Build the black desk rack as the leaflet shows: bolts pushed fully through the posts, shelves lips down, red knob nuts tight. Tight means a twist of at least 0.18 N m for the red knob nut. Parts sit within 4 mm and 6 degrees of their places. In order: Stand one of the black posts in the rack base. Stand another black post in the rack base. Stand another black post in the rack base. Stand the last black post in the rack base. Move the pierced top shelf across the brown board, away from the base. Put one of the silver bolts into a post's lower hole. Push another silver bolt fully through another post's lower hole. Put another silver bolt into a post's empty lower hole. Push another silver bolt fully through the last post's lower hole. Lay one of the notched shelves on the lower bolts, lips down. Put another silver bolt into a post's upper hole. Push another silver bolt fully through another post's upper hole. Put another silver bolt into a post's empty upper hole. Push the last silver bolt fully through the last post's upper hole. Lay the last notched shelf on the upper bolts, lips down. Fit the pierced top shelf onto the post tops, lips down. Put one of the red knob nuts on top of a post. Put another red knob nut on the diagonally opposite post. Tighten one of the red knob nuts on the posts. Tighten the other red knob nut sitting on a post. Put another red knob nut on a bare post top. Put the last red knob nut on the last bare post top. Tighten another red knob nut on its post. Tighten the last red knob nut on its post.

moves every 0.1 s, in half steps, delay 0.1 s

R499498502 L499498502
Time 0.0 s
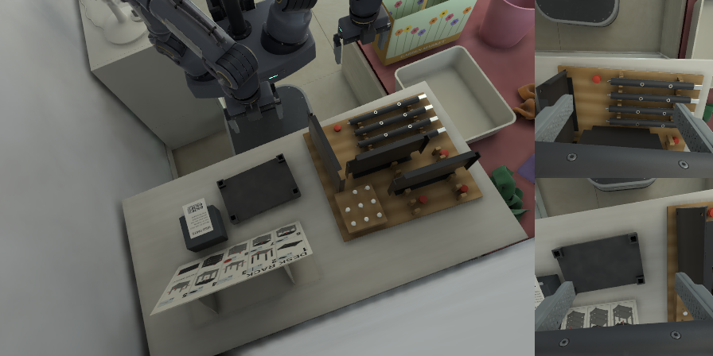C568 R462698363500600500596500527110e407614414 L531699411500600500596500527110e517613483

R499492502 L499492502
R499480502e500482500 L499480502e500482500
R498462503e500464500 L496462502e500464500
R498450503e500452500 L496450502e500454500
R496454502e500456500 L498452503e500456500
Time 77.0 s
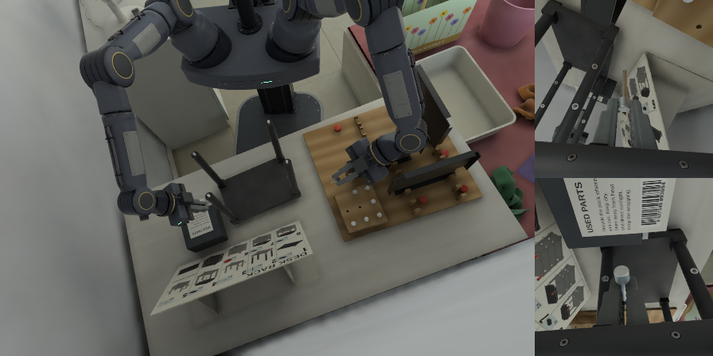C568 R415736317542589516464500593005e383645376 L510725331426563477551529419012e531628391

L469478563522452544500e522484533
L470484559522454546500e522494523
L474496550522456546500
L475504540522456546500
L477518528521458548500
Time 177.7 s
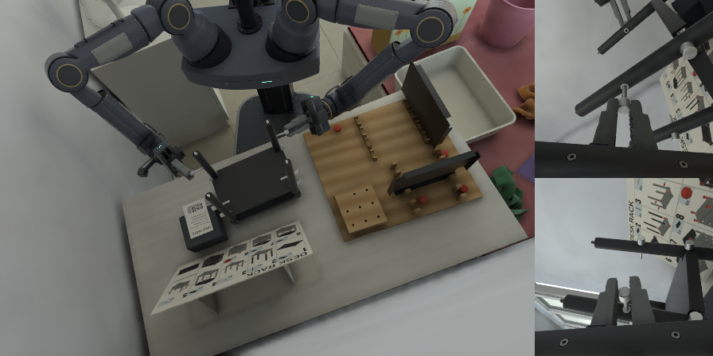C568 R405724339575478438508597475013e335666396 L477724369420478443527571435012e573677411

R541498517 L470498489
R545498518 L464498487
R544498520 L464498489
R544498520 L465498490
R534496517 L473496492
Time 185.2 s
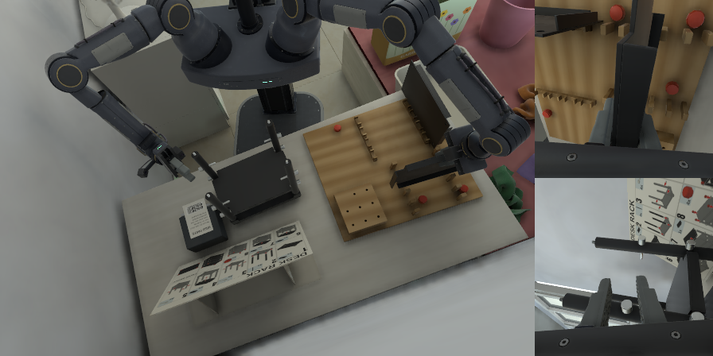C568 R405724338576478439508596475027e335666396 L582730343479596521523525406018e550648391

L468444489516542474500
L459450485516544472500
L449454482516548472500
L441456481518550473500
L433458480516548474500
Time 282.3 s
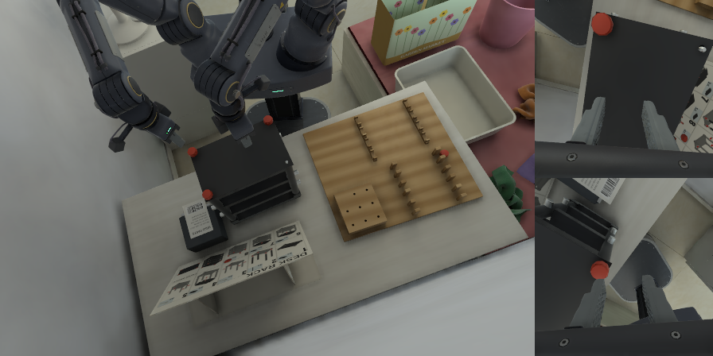C568 R409687349504600507411501545040e376606413 L457687348497600503554504416040e503602406

R528510489491420501500 L617532511500438494500
R522508491493428502500 L617536511501438492500
R518508492494440500500 L619540512500436489500
R512504496496460499500 L617542511500436489500
R506500500498480499500 L617544513498436489500
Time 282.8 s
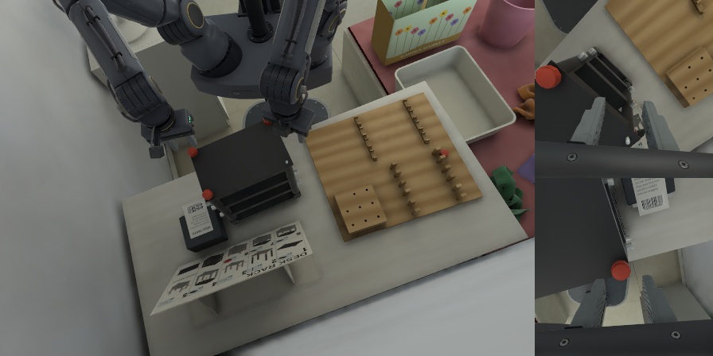C568 R416690345500600501402500480040e376608409 L488696350501600503591500458040e513600413

L612546513499436487500
L612550513497434486500
L615554512495434485500
R499500502 L612556513494434487500e490510469
L612556513493434489500
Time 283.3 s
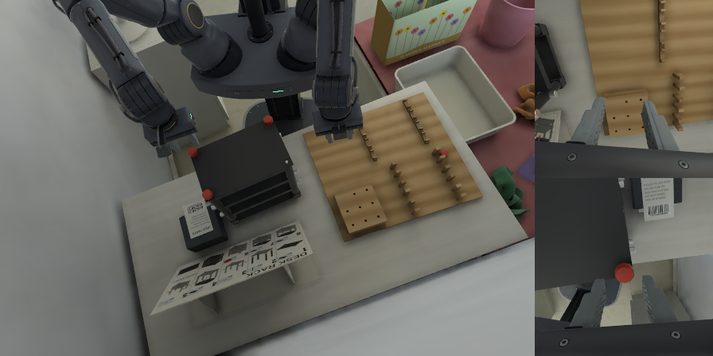C568 R417690345500600500404500471040e376608408 L517709353510599504598490516040e516600411

L608556514493436489500
L608558514493436491500
L603560514494438493500
L607562516494438493500
L605562515493438495500
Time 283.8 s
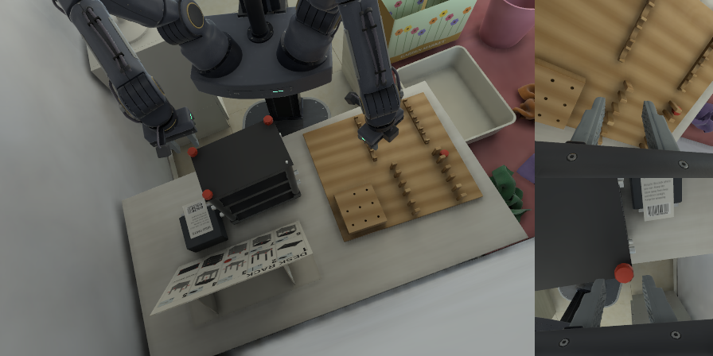C568 R417690345500600500404500471040e376608408 L546725356515599506572485568040e516606398

L603562514491438497500
L603564516489438500500
L599562515490440503500
L601562516490440505500
L597562514489440507500
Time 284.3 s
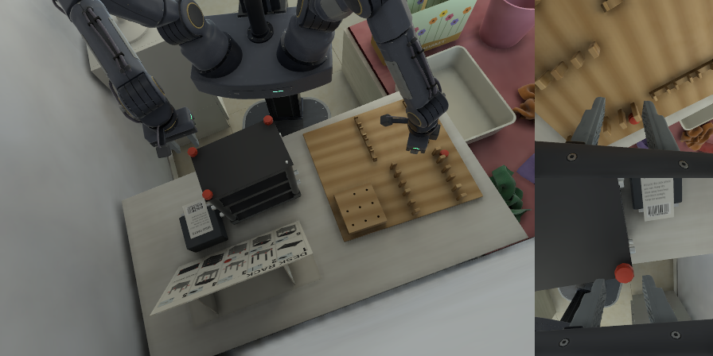C568 R417690345500600500404500471040e376608408 L573742360512599508524490597040e530620384

L594560515488442510500
L586554515488448510500
L571542511488458509500
L546526508492472505500
L520510503
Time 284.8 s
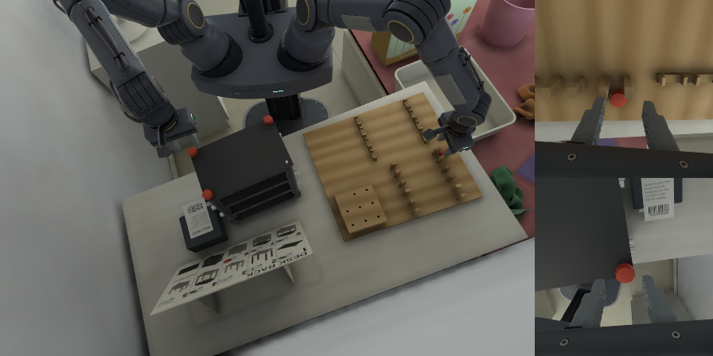C568 R417690345500600500404500471040e376608408 L596757363501600502476499597040e551636381

hold
L497498501500500500500
hold
hold
L496514499
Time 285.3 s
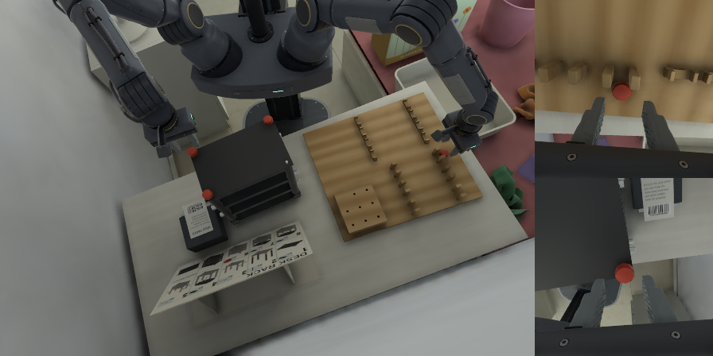C568 R417690345500600500404500471040e376608408 L599759363500600500471500596040e554638382

L494530498
L494542498
L498542499
L498532499
L497520501
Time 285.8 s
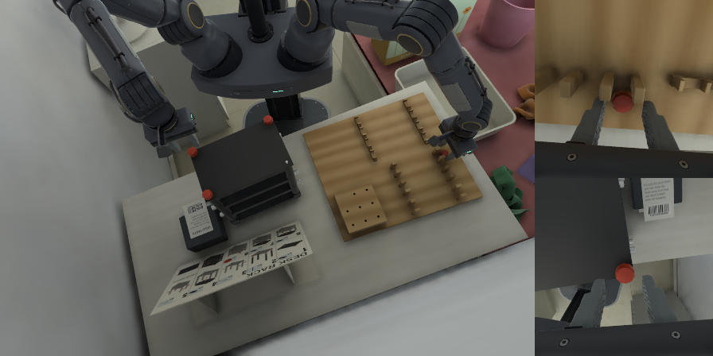C568 R417690345500600500404500471040e376608408 L598766363500600500471500596040e556644380

L497508501
hold
hold
L499498502500500500460
hold
hold
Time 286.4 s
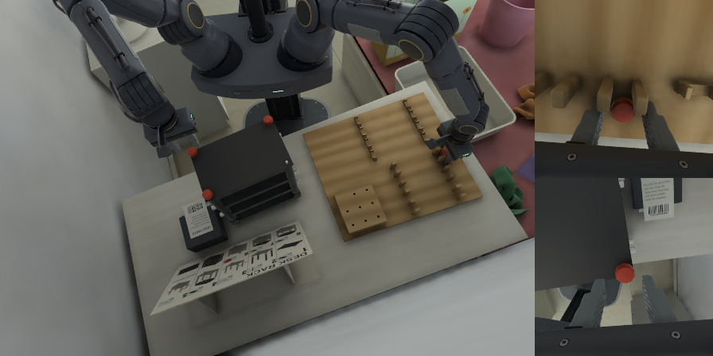C568 R417690345500600500404500471040e376608408 L598770363500600500471500596040e556646379

hold
hold
hold
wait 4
L496496500
hold
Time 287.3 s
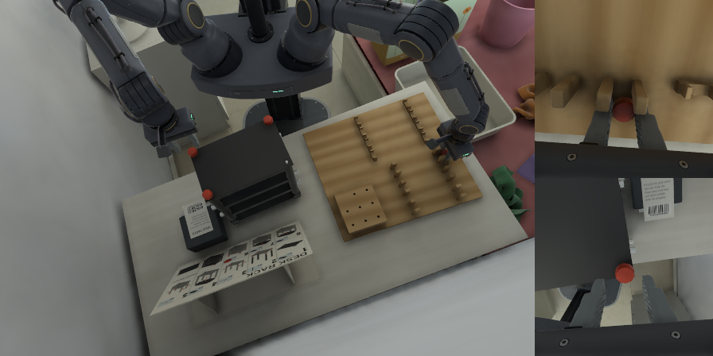C568 R417690345500600500404500471040e376608408 L598770363500600500471500596024e557646379

hold
hold
L499478504
L497456503
L489434500499498504500
